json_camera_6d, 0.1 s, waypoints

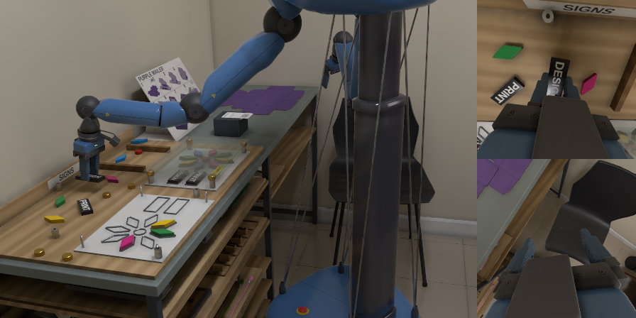R 422 -341 2456, -2 64 77, 89 -34 30, 94. L -474 48 1786, -10 90 42, 43 -34 84, 33. Base. Camera 1533, -5 -94 -35
{"right": {"position": [0.422, -0.341, 2.456], "rotation": [-0.458, -0.686, 0.565, 0.889, -0.343, 0.304], "gripper": 0.094}, "left": {"position": [-0.474, 0.048, 1.786], "rotation": [-0.898, -0.262, 0.353, 0.428, -0.338, 0.838], "gripper": 0.033}, "base": [0.000, 0.000, 0.000]}

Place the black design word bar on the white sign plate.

{"right": {"position": [0.422, -0.341, 2.455], "rotation": [-0.458, -0.686, 0.565, 0.889, -0.342, 0.305], "gripper": 0.094}, "left": {"position": [-0.439, 0.039, 1.764], "rotation": [-0.971, -0.163, 0.172, 0.222, -0.362, 0.905], "gripper": 0.025}, "base": [0.000, 0.000, 0.000]}
